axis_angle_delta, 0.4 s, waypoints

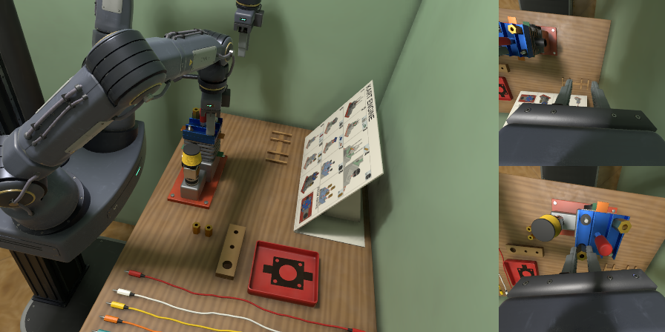R 358 139 1018, 0 0 -100, -21 98 0, 17. L 389 378 1135, 0 0 -100, 0 100 0, 36. Base. Camera 543 -636 1623, -7 73 -68, 98 18 10

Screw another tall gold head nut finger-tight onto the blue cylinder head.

right position: 0.2 0.1 0.0; rotation: 0.00 0.00 -1.00 51.6; gripper: 0.0
left position: 0.0 0.0 0.0
base: 0.0 0.0 0.0
